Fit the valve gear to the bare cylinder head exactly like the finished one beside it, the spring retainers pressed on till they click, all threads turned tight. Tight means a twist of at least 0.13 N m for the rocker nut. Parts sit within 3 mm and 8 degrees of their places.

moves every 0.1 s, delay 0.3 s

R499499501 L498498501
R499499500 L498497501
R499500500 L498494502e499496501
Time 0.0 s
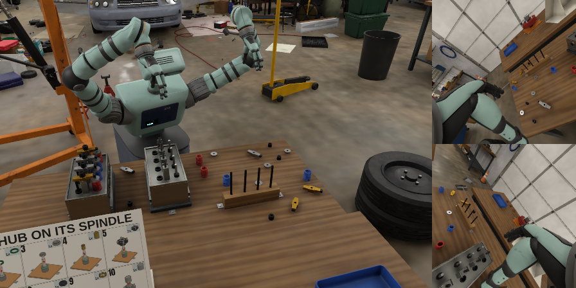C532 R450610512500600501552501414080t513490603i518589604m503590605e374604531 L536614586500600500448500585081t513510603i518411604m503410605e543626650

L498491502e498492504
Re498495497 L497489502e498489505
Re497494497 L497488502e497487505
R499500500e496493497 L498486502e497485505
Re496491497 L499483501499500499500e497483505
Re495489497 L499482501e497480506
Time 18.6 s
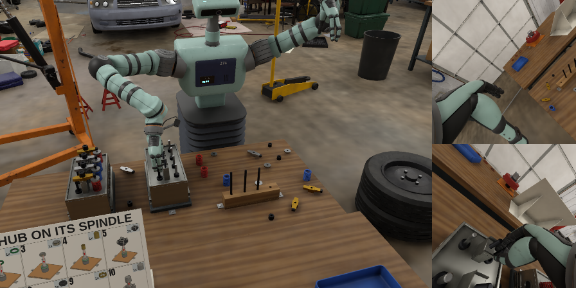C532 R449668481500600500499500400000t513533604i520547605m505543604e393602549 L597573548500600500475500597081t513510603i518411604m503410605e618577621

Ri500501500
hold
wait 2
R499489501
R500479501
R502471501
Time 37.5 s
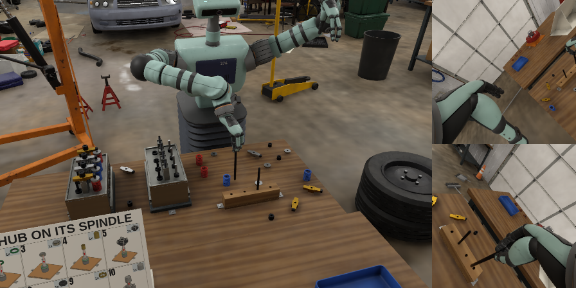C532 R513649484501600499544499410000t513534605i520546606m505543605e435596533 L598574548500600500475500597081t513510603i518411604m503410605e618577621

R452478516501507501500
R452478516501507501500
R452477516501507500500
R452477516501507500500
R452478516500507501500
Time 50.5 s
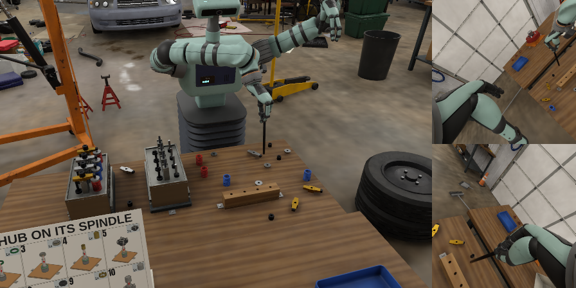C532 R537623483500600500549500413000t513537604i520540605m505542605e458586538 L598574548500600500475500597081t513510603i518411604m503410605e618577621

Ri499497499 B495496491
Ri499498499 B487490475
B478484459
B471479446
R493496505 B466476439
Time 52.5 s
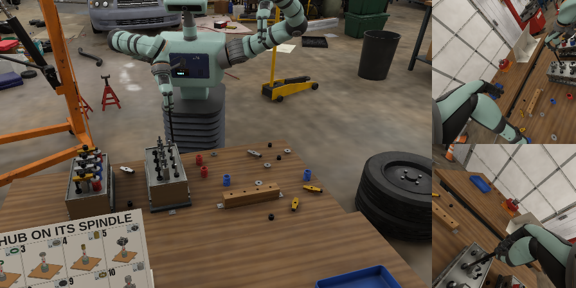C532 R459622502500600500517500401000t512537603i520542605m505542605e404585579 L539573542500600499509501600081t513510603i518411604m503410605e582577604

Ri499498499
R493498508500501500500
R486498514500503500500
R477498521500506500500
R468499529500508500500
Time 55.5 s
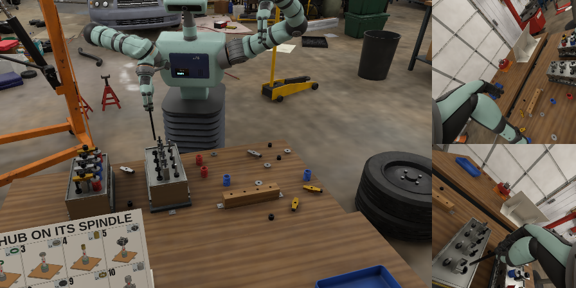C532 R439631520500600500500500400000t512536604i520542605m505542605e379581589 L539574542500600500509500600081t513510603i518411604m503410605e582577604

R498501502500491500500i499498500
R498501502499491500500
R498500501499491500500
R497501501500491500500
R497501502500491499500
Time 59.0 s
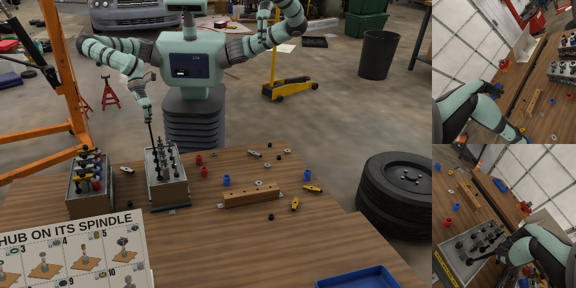C532 R436643521500600500541500409000t512536604i520541605m505542605e369592590 L539574542500600500509500600081t513510603i518411604m503410605e582577604

R501506500
R501507501
R501509502
R502510503
R503513503
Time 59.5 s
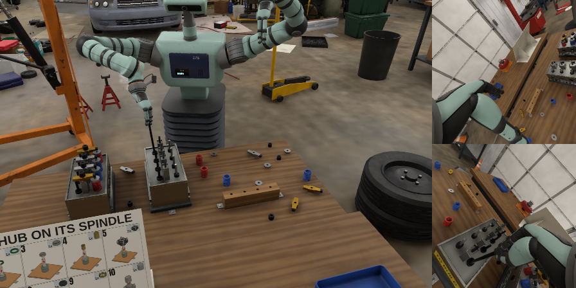C532 R436646521500600500541500409000t512536604i520541605m505542605e369593589 L539574542500600500509500600081t513510603i518411604m503410605e582577604

R503517503
R501523502
R500526502
R500525502
R500522501
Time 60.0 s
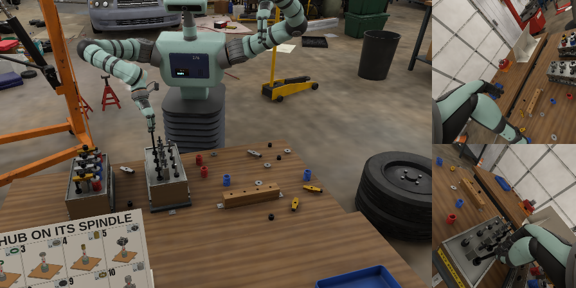C532 R438655522500600500541500409000t512536604i520541605m505542605e369597588 L539574542500600500509500600081t513510603i518411604m503410605e582577604

R499517501
R499511502
R500506502
R500503501
hold
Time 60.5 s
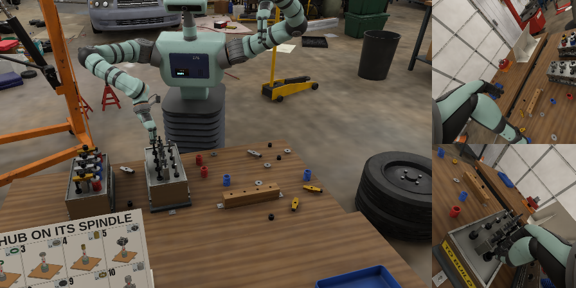C532 R438667522500600500541500409000t512536604i520541605m505542605e370604586 L539574542500600500509500600081t513510603i518411604m503410605e582577604

hold
R498499504t500501499
R497499506t500498500i500502500m500502500
R497497507t500492500i501509501m501508500
R497494507t500488501i501513501m501512500
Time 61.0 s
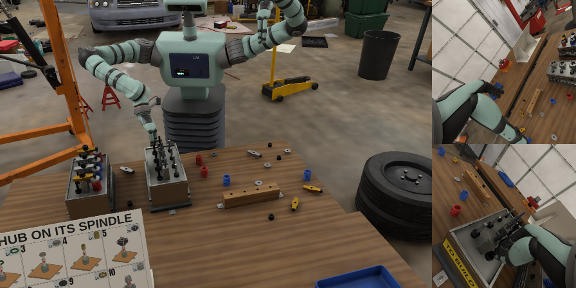C532 R438669522500600500541500409000t512536604i520541605m505542605e370605586 L539574542500600500509500600081t513510603i518411604m503410605e582577604

R498490505i501513501
R499487503i500511500m500506500
R499490502i500504499
hold
Rt501500500
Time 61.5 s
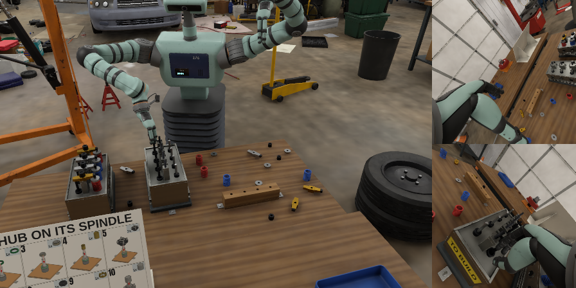C532 R437666525500600500541500409015t512525604i520552606m506553605e368603587 L539573542500600500509500600081t513510603i518411604m503410605e582577604

hold
R500498501
R500493501
R499487501
R499483501
R500481501
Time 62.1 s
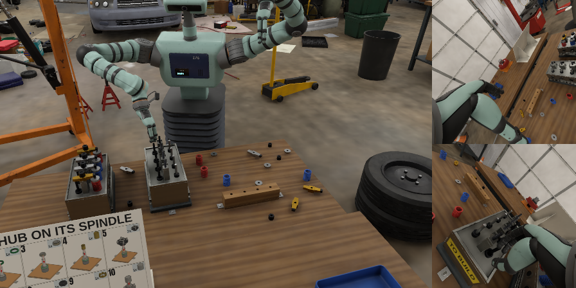C532 R437664525500600500541500409018t513524604i520554606m505554605e368602588 L539574542500600500509500600081t513510603i518411604m503410605e582577604

R500485501
R499490501
hold
hold
hold
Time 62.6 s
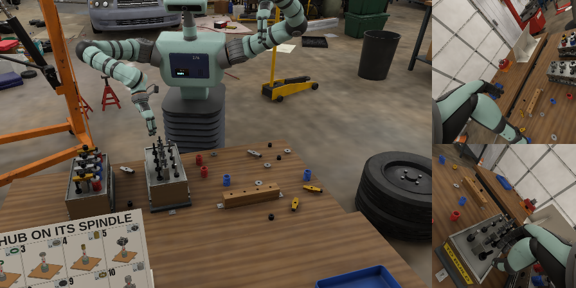C532 R436657525500600500541500409018t513524604i520554606m505554605e367598589 L539574542500600500509500600081t513510603i518411604m503410605e582577604

R500498502t500499500i500502500
Rt500492502i500510502m500506502
Rt500480502i499523502m500517503
Rt500471500i498529499m499527501
Rt500473497i497524496m498527499
Rm498520497
Ri499507498
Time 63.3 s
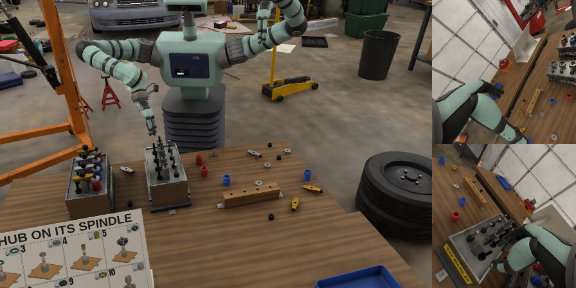C532 R436656525500600500541500409033t513517606i520565608m505561607e367598589 L539574542500600500509500600081t513510603i518411604m503410605e582577604

hold
hold
R506496504500498500500t500508501i500496500m500496500
R515494507500496500500t500514501i500489501m500490500
R526497510500494500500t500516501i500488501m500488500
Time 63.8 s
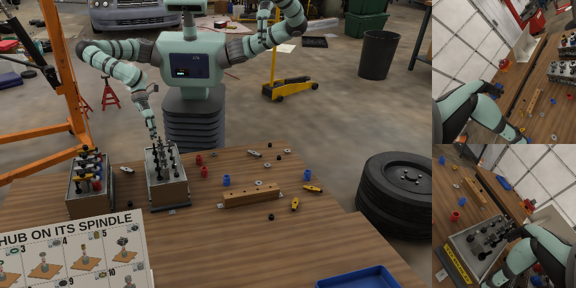C532 R436656525500600500541500409080t513490603i518588605m503589605e367598589 L539574542500600500509500600081t513510603i518411604m503410605e582577604

R534503513500493500500t500513500m500488500
R536513515500492500500t500512500i500492499m500488500
R534523514500492500500t500507500i500491499m500488500
R531529513500493499500t500505500i500490500m500495500
R530532513500493499500i500495500m500495500
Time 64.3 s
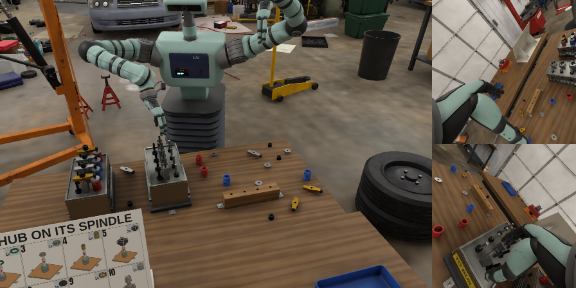C532 R447656528500600500549500413058t513505604i517576606m503577605e373597586 L539573542500600500509500600081t513510603i518411604m503410605e582577604

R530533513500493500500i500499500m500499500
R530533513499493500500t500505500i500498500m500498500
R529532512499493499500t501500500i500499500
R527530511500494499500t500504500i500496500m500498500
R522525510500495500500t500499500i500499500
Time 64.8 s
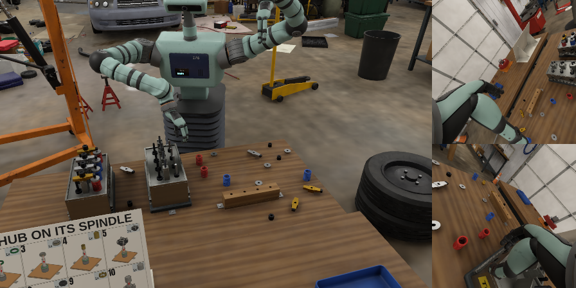C532 R465673535499600501561501421040t513513604i517566605m503566605e384607578 L539574542500600500509500600081t513510603i518411604m503410605e582577604

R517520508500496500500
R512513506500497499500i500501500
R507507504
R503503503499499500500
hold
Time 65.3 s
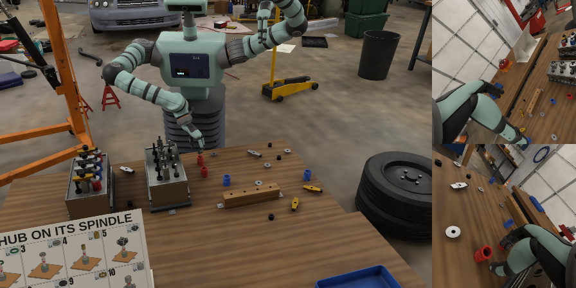C532 R479688540499600500569501427036t513515605i517564605m503565605e396618574 L539574542500600500509500600081t513510603i518411604m503410605e582577604

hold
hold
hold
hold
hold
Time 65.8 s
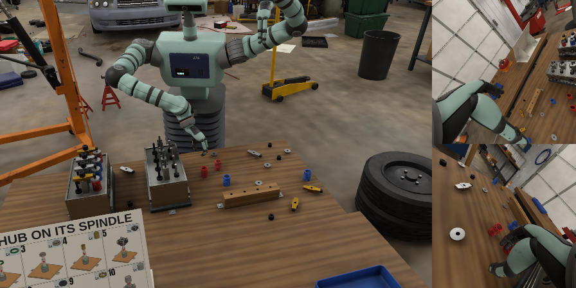C532 R481691541500600500570500429037t513514605i517564605m503565605e398620574 L539574542500600500509500600081t513510603i518411604m503410605e582577604

R507498497500503500500
R517498493500507500500
R526498489500510500500
R533499486500512499500
R532498486500512499500
R527498489499510500500
R518498493499507500500
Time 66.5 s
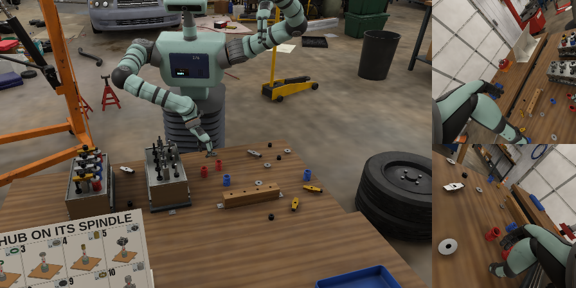C532 R488691538500600500563501423037t513514604i517564605m503565605e406621573 L539574542500600500509500600081t513510603i518411604m503410605e582577604

R511498496499505500500
R505498498
hold
hold
hold
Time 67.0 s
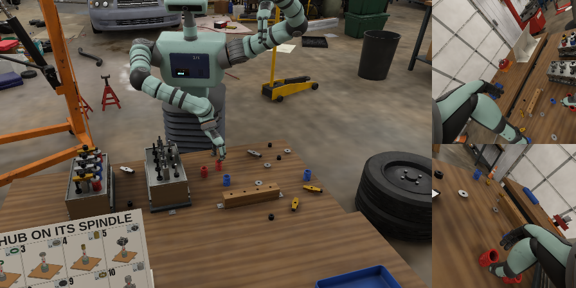C532 R502691532500600501550501413037t513514604i517564605m503565605e422623574 L539574542500600500509500600081t513510603i518411604m503410605e582577604

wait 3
R499504501
R499510501
R499513501
R499514501t500503500i500497500m500497500
R499510501t500505500i500495500m500495500
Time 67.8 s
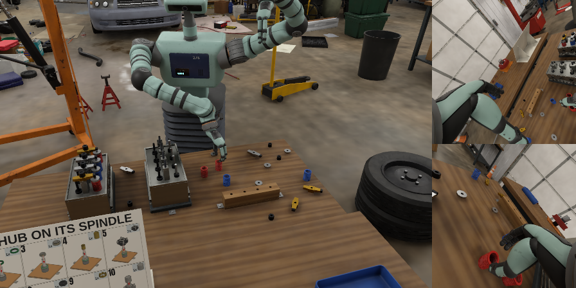C532 R502692531500600500549500413037t513514604i517564605m503565605e423624574 L539574542500600500509500600081t513510603i518411604m503410605e582577604

R498506501i500495500m500495500
R499503502t500505500i500495500m500495500
R499501502t500504500i500495500m500495500
R499499501t500504500i500495500m500495500
Rt500504500i500494500m500495500
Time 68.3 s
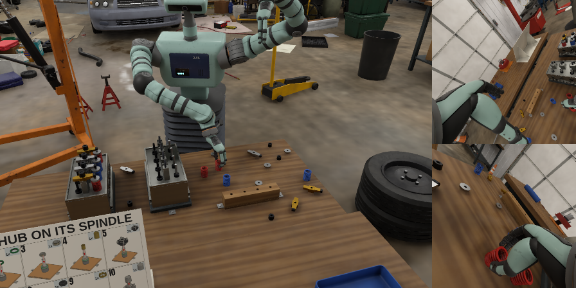C532 R502699531500600500549500413030t513518605i517560605m504560605e424628575 L539574542500600500509500600081t513510603i518411604m503410605e582577604

Rt500503499i500498499m500500499
Rt500508498i500496499m500499499
R499497501t501513497i500494498m500498499
R498489501t501512497i500493498m500496499
R495480501500501500500t501512497i500492498m500495499e492492498
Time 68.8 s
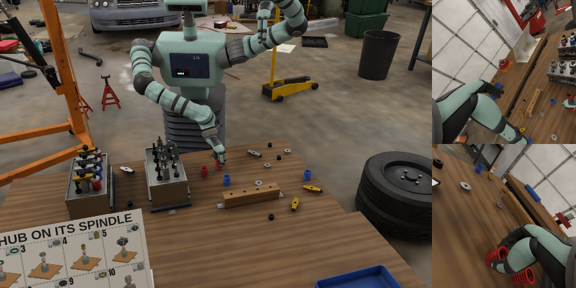C532 R502699531500600500549500413022t513520605i517555606m503556606e424629575 L539574542500600500509500600081t513510603i518411604m503410605e582577604

R485473500500505500500i499491498m500494498
R475468497500508500500
R467465495500510500500
R464464496500511500500
R463463496500512500500
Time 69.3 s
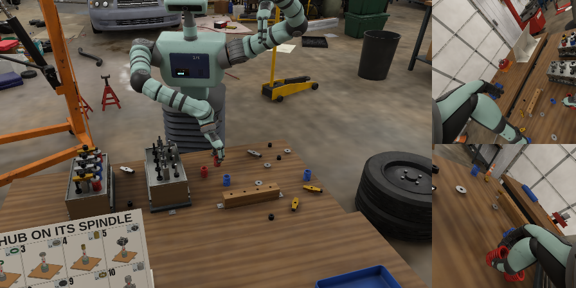C532 R499692531500600500546500411020t513523604i518555605m503556605e421624574 L539574542500600500509500600081t513510603i518411604m503410605e582577604

R462462495500512500500
R462462495500512500500
R463463495501512500500
R463464495501512501500
R463468495500512501500
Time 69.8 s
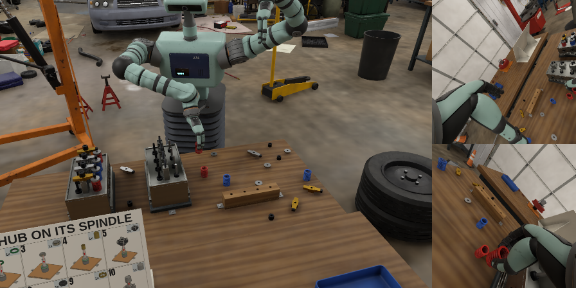C532 R480673528500600499527499404020t513522604i517555606m503556605e405609573 L539574542500600500509500600081t513510603i518411604m503410605e582577604

R466477495500511500500
R470486496500510500500
R477494498500507501500
R485498499500504501500
R492499500500502500500
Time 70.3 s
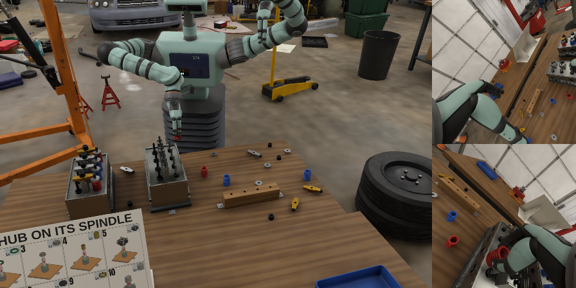C532 R461657525501600500505500400020t513522604i517555606m503556605e392596578 L539574542500600500509500600081t513510603i518411604m503410605e582577604

R498498501500501500500
R499498501
hold
hold
hold
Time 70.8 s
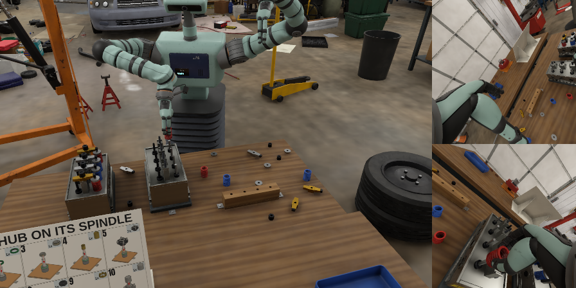C532 R454656524500600500498500400020t513522604i517555606m503556605e388595579 L539574542500600500509500600081t513510603i518411604m503410605e582577604

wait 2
R501500502e501506498
R501502502
R500503501
R499503501
R499507502
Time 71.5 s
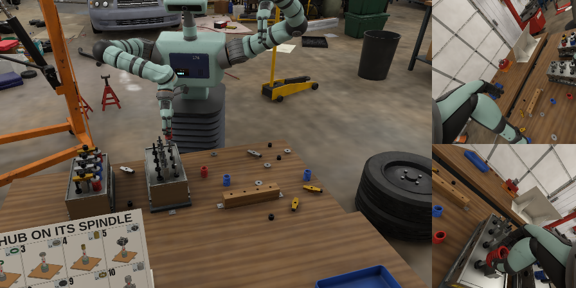C532 R454656524500600500498500400020t513522604i517555606m503556605e388596579 L539574542500600500509500600081t513510603i518411604m503410605e582577604

R499512502t500512497
R499516501
R499518501
R499517501
R499516501
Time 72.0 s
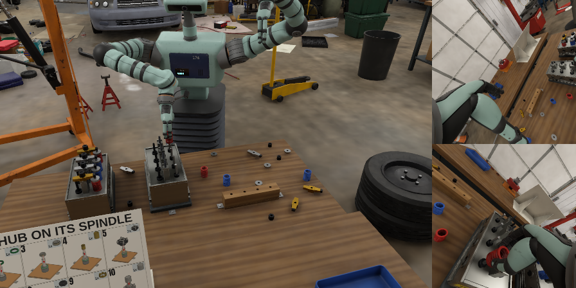C532 R454661524500600500498500400020t513522604i517555606m503556605e388598578 L539574542500600500509500600081t513510603i518411604m503410605e582577604

R499512501
R499508502
R499504502
R499502501
hold
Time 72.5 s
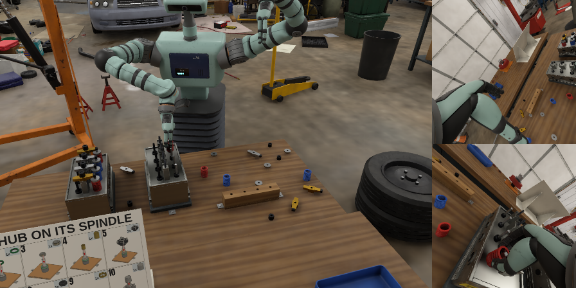C532 R454671524500600500498500400020t513522604i517554606m503556605e389604577 L539574542500600500509500600081t513510603i518411604m503410605e582577604

hold
Rt500509498i500494498m501496499
R499499501t500503500i500498500m500499500
Rt500499500i500501500m500501500
Rt500499500i500502500m500501500
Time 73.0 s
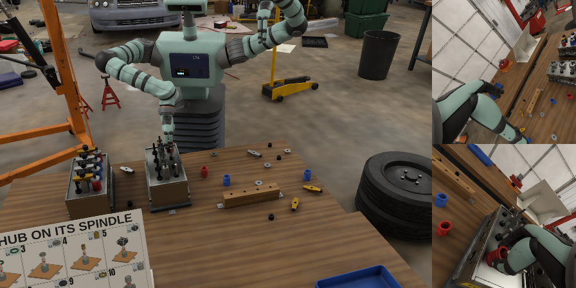C532 R454672524500600500498500400020t513522604i517554606m503556605e389605577 L539574542500600500509500600081t513510603i518411604m503410605e582577604

Rt500499500i500502500m500502500
Rt500498500i500503500m500503500
Rt500495500i500507500m500506500
Rt500493500i500508500m500506500
Rt500495500m500505500
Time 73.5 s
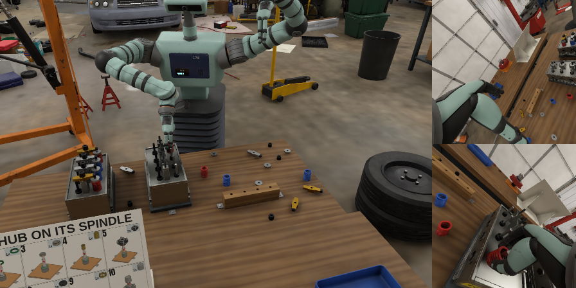C532 R454672524500600500497500400024t512520605i518557606m503558605e389605577 L539574542500600500509500600081t513510603i518411604m503410605e582577604

hold
hold
R499492501
R499483501
R499474501
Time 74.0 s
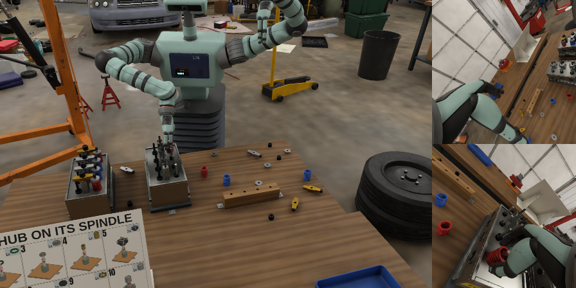C532 R454672524500600500498500400038t512514605i518565606m503565605e389605577 L539574542500600500509500600081t513510603i518411604m503410605e582577604

R500469502
R500470502
R499475501
R499482501
R499488501
